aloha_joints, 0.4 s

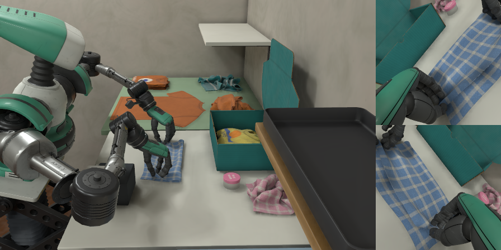R joints 88 39 -83 134 44 -83 70, 419 -2 817, -1 -1 -100, 92 40 -1, 3, tips 15 35 126, 21 52 126, 4 55 126, -12 56 122, -28 55 110. L joints 57 93 -52 141 63 -50 36, 428 234 817, 0 0 -100, -93 37 0, 7, tips 16 -35 124, 21 -58 125, 4 -55 125, -12 -58 121, -28 -56 109. Torso joints 146. Base. Camera 502 -1009 1418, 2 92 -40, 100 -2 0
[1.001, 1.621, -0.906, 2.458, 1.104, -0.881, 0.633, 0.07, 0.016, -0.035, 0.124, 0.021, -0.058, 0.125, 0.004, -0.055, 0.125, -0.012, -0.058, 0.121, -0.028, -0.056, 0.109, 1.543, 0.686, -1.455, 2.331, 0.768, -1.449, 1.220, 0.04, 0.015, 0.035, 0.126, 0.021, 0.052, 0.126, 0.004, 0.055, 0.126, -0.012, 0.056, 0.122, -0.028, 0.055, 0.110, 0.146, 0.000, 0.000, 0.000]

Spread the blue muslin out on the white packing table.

[1.000, 1.620, -0.907, 2.457, 1.105, -0.881, 0.632, 0.00, 0.015, -0.042, 0.124, 0.021, -0.051, 0.126, 0.004, -0.047, 0.125, -0.012, -0.049, 0.121, -0.028, -0.049, 0.109, 1.543, 0.686, -1.456, 2.330, 0.767, -1.448, 1.220, 0.00, 0.015, 0.041, 0.124, 0.021, 0.048, 0.125, 0.004, 0.048, 0.125, -0.012, 0.048, 0.122, -0.027, 0.049, 0.109, 0.146, 0.000, 0.000, 0.000]
